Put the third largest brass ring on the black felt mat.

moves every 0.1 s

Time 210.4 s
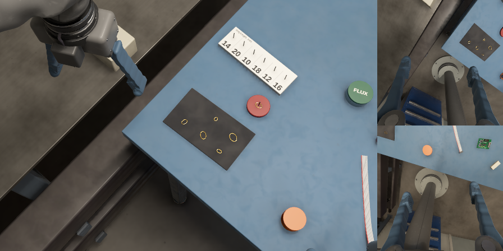C570 R555646254500600500597500476124e619581201 L463659330500600500597500476124e390611294

L500500500500500500460
L504503500501501499460
L511507501503502498460
L526516503507504497460
L542525506512506495476
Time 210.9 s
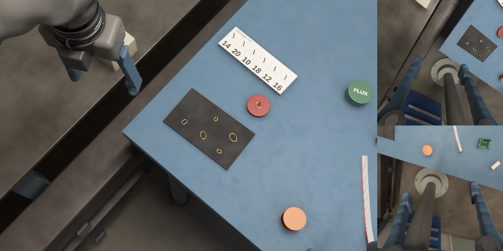C570 R555646254500600500597500476124e619581201 L467661331502600504596499474084e391612294

L557534508516508493500
L566539508519510491500
L571541509521511489500
L573542509521511489500
L574542509522511488500
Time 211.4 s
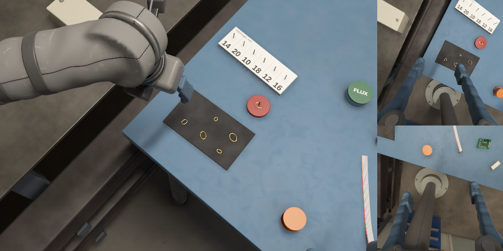C570 R555646254500600500597500476124e619580201 L492676334514595526592497461068e401625298

L574542508522511489500
L574542508522512489500
L574542507522512489500
L573541508521512489500
L571540507521511489500
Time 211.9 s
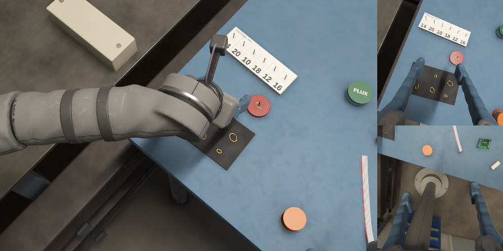C570 R555646254500600500597500476124e619580201 L520692338531583547585498447068e415642298

L562534506519510490500
L548527504515508492500
L532517502510505494500
L517510501506503497500
hold
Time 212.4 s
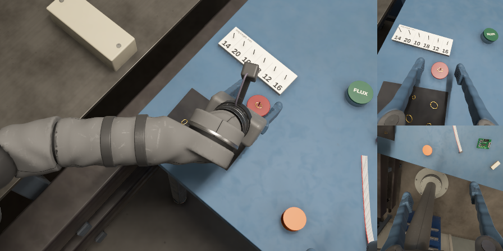C570 R555646254500600500597500476124e619580201 L535701339542571556580500441068e425653294

hold
hold
hold
L501501501
L503506503
L506513505
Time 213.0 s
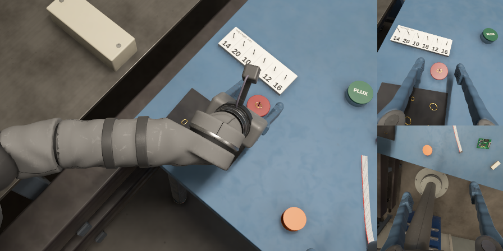C570 R555646254500600500597500476124e619581201 L536701340542571557580500440068e425654294

L507522506
L507527506
L505526504
L503522502
L501515501
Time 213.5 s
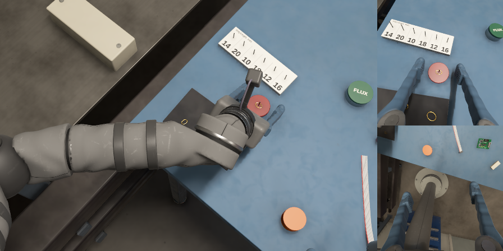C570 R555646254500600500597500476124e619581201 L538710341542571557580500440068e428657293

hold
hold
L500502500500500500468
hold
hold
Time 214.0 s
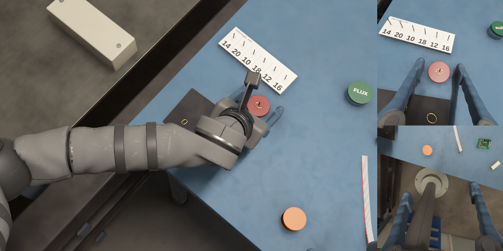C570 R555646254500600500597500476124e619581201 L538712342542571557580500440068e428658292

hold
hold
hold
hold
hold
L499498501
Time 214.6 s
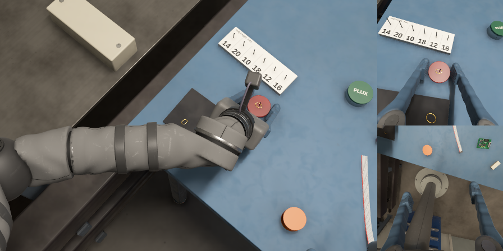C570 R555646254500600500597500476124e619581201 L538712341542571557580500440048e428658292

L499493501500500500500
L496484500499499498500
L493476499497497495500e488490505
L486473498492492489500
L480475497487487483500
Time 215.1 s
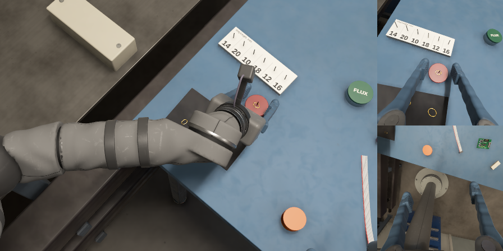C570 R555646254500600500597500476124e619581201 L536705341544570556582493444050e425656293

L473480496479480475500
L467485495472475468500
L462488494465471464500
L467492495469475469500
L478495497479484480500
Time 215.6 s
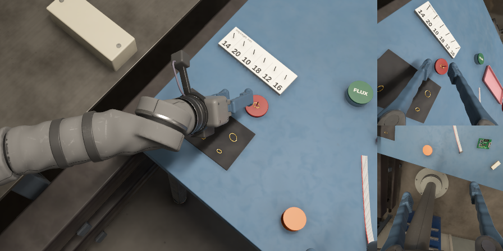C570 R555646254500600500597500476124e619581201 L523700339556569546582445483036e408657288

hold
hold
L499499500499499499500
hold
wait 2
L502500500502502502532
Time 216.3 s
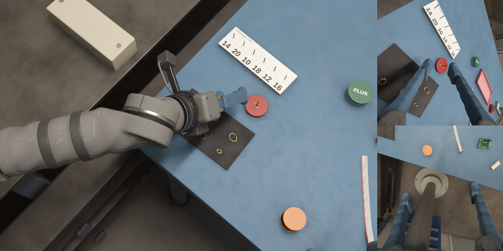C570 R555646254500600500597500476124e619581201 L522699339557569545579440490036e404657286

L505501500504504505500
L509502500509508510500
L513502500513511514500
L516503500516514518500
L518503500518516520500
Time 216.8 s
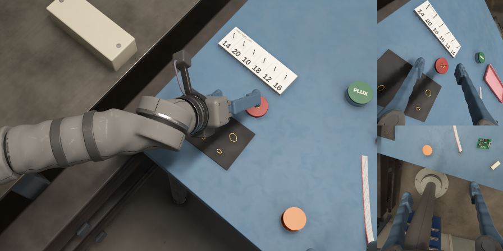C570 R555646254500600500597500476124e619580201 L524700339554570546584450478068e409657289

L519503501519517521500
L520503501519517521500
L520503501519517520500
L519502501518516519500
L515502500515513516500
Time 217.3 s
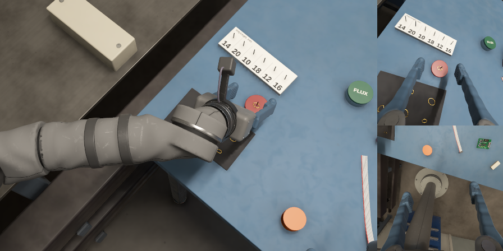C570 R555646254500600500597500476124e619580201 L532701339546572553585482451068e420656292

L511501500511510512500
L506501500507506508500
hold
hold
L501500500500500500500
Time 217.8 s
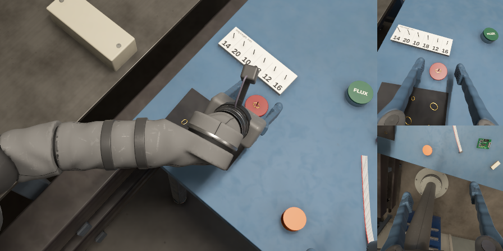C570 R555646254500600500597500476124e619581201 L535702339542571557580500440068e425655293

L500500500
hold
L500501500
L502506502e502499501
L504513505
L506520507
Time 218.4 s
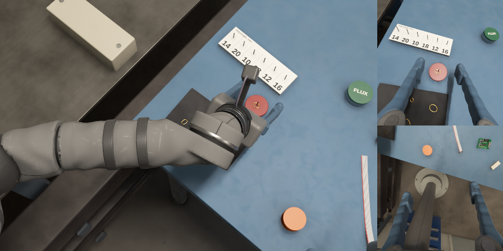C570 R555646254500600500597500476124e619581201 L536703340542571557580500440068e425655293

L505526507
L504525504
L502521502
L501513501
hold
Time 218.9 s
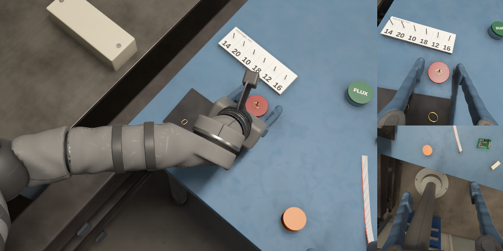C570 R555646254500600500597500476124e619581201 L537711342542571557580500440068e427658292

hold
L499502500500500500468
hold
hold
hold
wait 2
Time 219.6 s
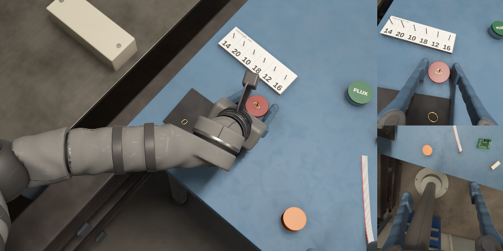C570 R555646254500600500597500476124e619581201 L537712342542571557580500440050e427659292

hold
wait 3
L499498501
L499493501
L496484500499499499500
L493476499497497496500
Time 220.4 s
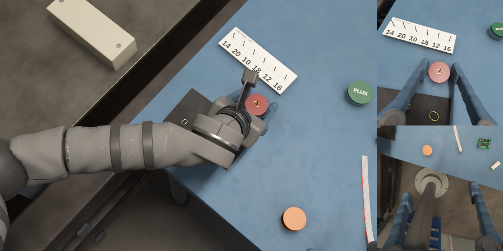C570 R555646254500600500597500476124e619581201 L536709342542571557580499441048e427658292

L487473498492492490500
L481475497487487483500e470495498
L474480496479480474500e459499493
L468484494472475467500e450501487
L463487494466470464500
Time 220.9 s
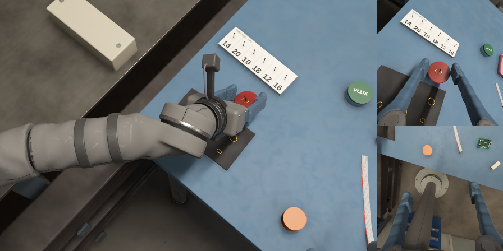C570 R555646254500600500597500476124e619581201 L529702340549570552586470459048e416657291

L459490494461469463500
L457493494457468464500
L456496495455468465500
L456497494452468467500
L457498495450468470500
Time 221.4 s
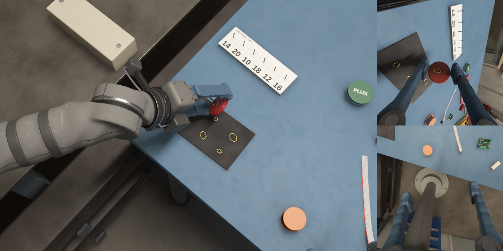C570 R555646254500600500597500476124e619581201 L512699338565568535560426531048e395656282

L461500496448468473500
L466504497446469476500
L473510498445469480500
L479516499445471483500
L487520500448474486500
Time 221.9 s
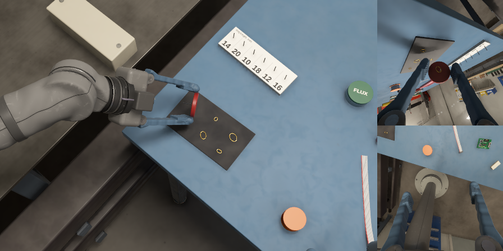C570 R555646254500600500597500476124e619581201 L500702337574565516515460590048e384652278

L493521500454477490500
L497518500465483493500
L499513500476488495500
L500508500486494492500
L501505499493497489500
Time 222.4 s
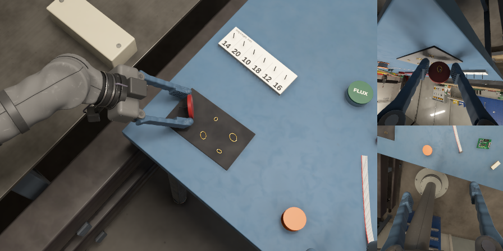C570 R555646254500600500597500476124e619581201 L499708337578562505495498600048e386655278

L501503499498499486500
L500502500500499485500
L500501500501500486500
L500501501501500488500
L500500500
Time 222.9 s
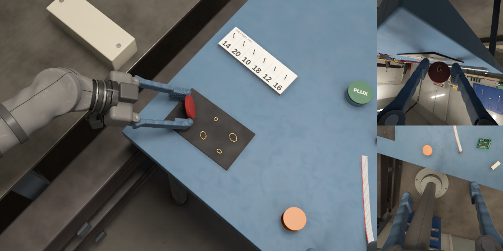C570 R555646254500600500597500476124e619581201 L499709336588547505494500600048e387662273

hold
hold
L506499500500500498500
L538497502500500492500
L569494504501500486500
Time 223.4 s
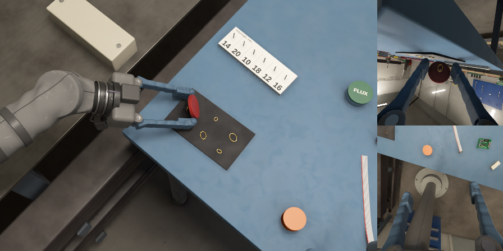C570 R555646254500600500597500476124e619581201 L501709337590542505494500600048e388664272

L569494504501500486500
L547494503
L520497501
L506498500500499498500
hold
